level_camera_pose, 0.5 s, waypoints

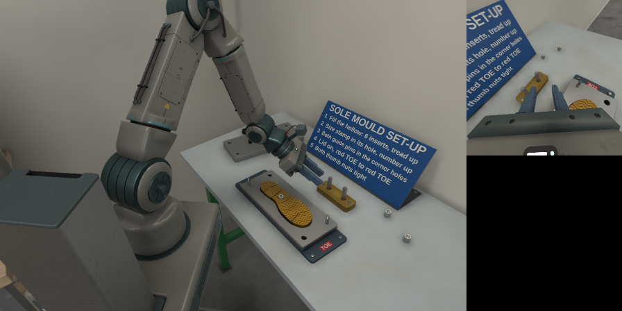R 198 598 679, 72 64 -26, -33 0 -94, 31. Base. Camera 711, -5 59 80, 100 9 0
R549650420572564474467500406031 B500500500

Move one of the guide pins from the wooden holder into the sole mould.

R565653420574565483477500403031
